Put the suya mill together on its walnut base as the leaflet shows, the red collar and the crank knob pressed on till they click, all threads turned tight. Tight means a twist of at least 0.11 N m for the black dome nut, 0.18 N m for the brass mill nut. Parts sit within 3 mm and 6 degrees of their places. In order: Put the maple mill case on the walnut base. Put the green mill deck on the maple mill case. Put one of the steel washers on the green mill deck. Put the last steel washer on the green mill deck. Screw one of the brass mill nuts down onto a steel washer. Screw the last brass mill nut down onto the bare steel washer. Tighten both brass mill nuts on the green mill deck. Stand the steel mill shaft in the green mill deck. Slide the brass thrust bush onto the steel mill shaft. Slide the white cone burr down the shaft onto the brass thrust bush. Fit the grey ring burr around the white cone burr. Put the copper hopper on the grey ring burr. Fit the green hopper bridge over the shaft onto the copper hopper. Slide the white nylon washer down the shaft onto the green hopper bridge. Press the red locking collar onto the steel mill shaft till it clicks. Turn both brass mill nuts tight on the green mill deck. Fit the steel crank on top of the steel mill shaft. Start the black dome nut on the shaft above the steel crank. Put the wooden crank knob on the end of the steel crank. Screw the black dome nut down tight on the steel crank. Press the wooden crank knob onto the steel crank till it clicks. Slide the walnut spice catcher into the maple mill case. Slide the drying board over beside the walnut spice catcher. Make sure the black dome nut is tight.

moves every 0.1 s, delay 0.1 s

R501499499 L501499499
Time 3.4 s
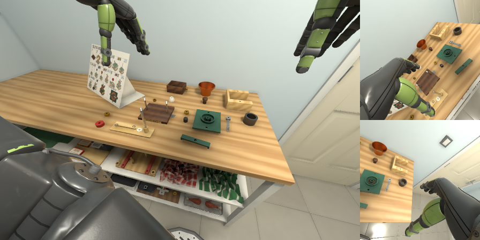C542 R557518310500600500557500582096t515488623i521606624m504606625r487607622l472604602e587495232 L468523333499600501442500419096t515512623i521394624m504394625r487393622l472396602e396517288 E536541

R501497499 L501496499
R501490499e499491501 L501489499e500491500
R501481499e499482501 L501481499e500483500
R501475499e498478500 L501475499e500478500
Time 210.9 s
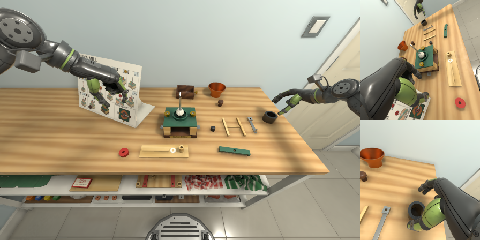C546 R621601367459591511525500597078t515500624i524593625m507593625r490541566l479539559e628562262 L448564328501600500410501457022t515479625i515427626m507457574r490460566l479461559e377544270 E500546

R500512500
hold
R499499498
hold
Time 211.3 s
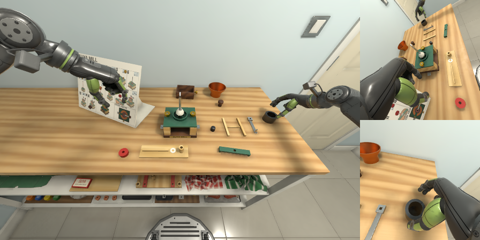C546 R622607368459591511525500597078t515500624i524593625m507593625r490541566l479539559e628564263 L448564328501600501410501457022t515479625i515427626m507457574r490460566l479461559e377544270 E500546

hold
hold
hold
R500498500
R500497500
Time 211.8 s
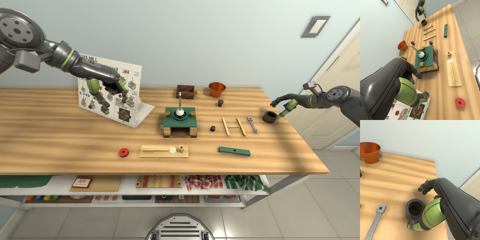C546 R622607368459591511525499597078t515500624i524593625m507593625r490541566l479539559e628564263 L448564328501600501410501457022t515479625i515427626m507457574r490460566l479461559e377544270 E500546

hold
hold
hold
R498511500
R497523500t500505500i500495500m500495500
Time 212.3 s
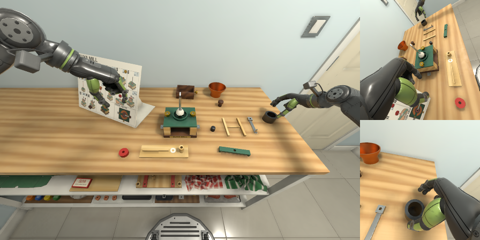C546 R622607368459591511525499597078t515500624i524593625m507593625r490541566l479539559e628564263 L448564328501600501410501457022t515479625i515427626m507457574r490460566l479461559e377544270 E500546

R497524499500500501500
R499517499t500505500i500495500m500495500
R500508499i500499500m500498500
Rt500510500i499496500m499495500r500500498l500500499
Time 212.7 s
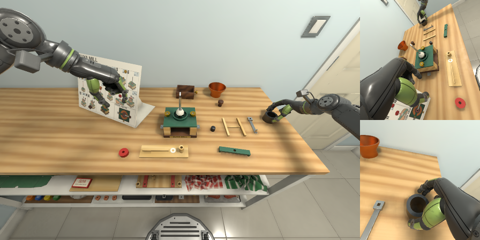C546 R621616368458590511525500597068t515505624i524588625m507588625r490541566l479539559e627567264 L448564328501600500410501457022t515479625i515427626m507457574r490460566l479461559e377544270 E500546

Rt500504500i500498500m500498500r500499500l500499500
Rt500510500i500494500m500494500r500500498l500500498
Rt500498500m500495500r500500501l500500501
Ri500495500m500495500
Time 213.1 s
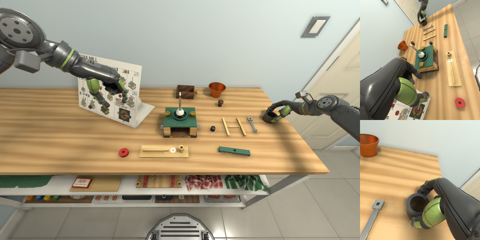C546 R621617368458590511525500597058t515511625i524584625m506584625r490540565l479539558e627567264 L448564328501600501410501457022t515479625i515427626m507457574r490460566l479461559e377544270 E500546

Rt500502500i500499500m500499500
Rt500512499i500496500m500496499r500500499l500500499
Rt501520497i499493499m500493498r500500497l501500497
Rt501521497i499491499m500491498
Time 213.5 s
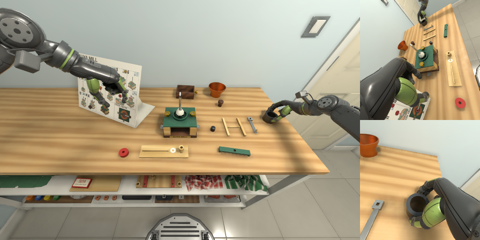C546 R621617368458590511525500597055t515511625i524581626m506581625r490540566l478539559e627567264 L448564328501600500410501457022t515479625i515427626m507457574r490460566l479461559e377544270 E500546

Rt501521497i499488499m500488498r500500497l501501497
Rr500500497
Rr500500497l500500498
Rr500500497l500500498
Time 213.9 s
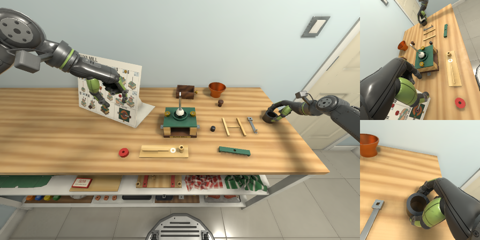C546 R621617368458590511525500597052t515513624i524580626m507580625r490540562l479540555e627567264 L448564328501600501410501457022t515479625i515427626m507457574r490460566l479461559e377544270 E500546

R499496499
R496484499r500501497l500501498
R491469498
R479463497501498500500e504484497
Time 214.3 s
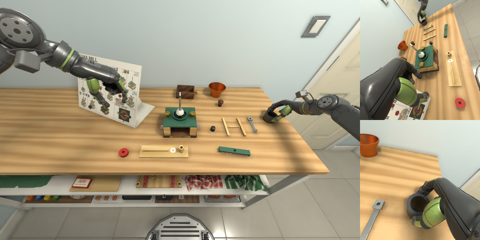C546 R621615368459590511525500597052t515513624i524580626m507580625r490540558l479540553e627567264 L448564328501600500410501457022t515479625i515427626m507457574r490460566l479461559e377544270 E500546

R466465495500495500500t503521497r499501499l500501499e502488498
R459467495500494500500e501491499
R456469496500495500500
R456469495500495500500r500501499l500500499
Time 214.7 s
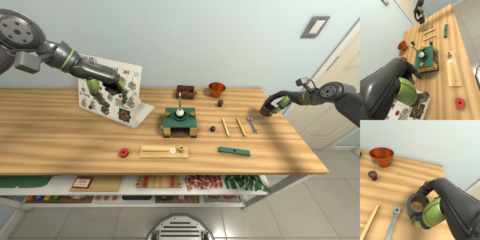C546 R608601367458590509520499598052t515513624i524580626m507580625r490542557l478542552e628562262 L448564328501600501410501457022t515479625i515427626m507457574r490460566l479461559e377544270 E500546

R456468495500494500500
R456469495500494501500
R456469495500494501500
R456469495500494500500
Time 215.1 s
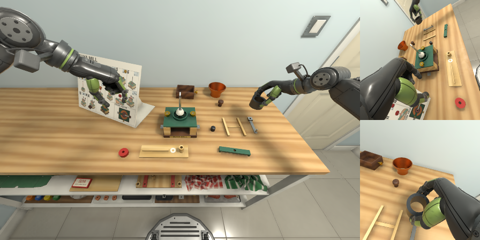C546 R589588365458590505512500599052t515513624i524580626m507580625r490542556l478542551e627559265 L448564328501600500410501457022t515479625i515427626m507457574r490460566l479461559e377544270 E500546

R456470495501494500500
R455472495500494500500
R454473494500494500500
R453475494500494501500e487491521
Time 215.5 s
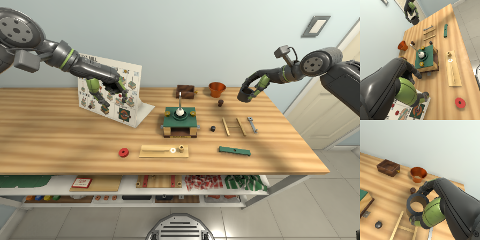C546 R570576363458591502503500600052t515513624i524580626m507580625r490542556l478542551e624556272 L448564328501600501410501457022t515479625i515427626m507457574r490460566l479461559e377544270 E500546

R452478494500494501500e485489521
R451481494500495500500e483489522
R451484494500495500500
R451485494500494500500
